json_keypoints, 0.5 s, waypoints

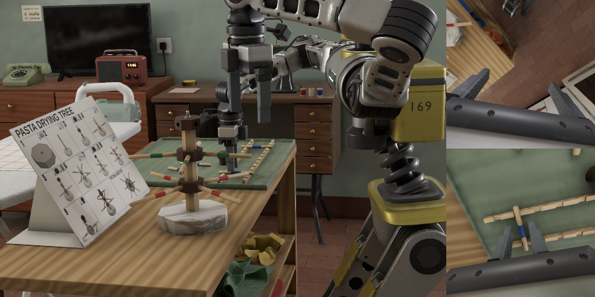R 351 -359 842, 0 0 -100, -20 -98 0, 29. L 300 345 1135, 0 0 -100, -42 91 0, 110. Base. Camera 301 1658 1391, 4 -97 -24, -100 -3 -4
{"right": {"points": [351.4, -359.1, 962.1, 356.1, -335.3, 842.0, 346.1, -383.5, 842.2]}, "left": {"points": [299.6, 345.2, 1255.0, 272.1, 403.6, 1134.8, 327.1, 285.9, 1135.2]}, "base": [0.0, 0.0, 0.000]}

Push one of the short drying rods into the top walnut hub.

{"right": {"points": [350.8, -359.4, 943.9, 355.8, -335.5, 823.9, 345.8, -383.7, 824.0]}, "base": [-0.2, 0.0, 0.000]}
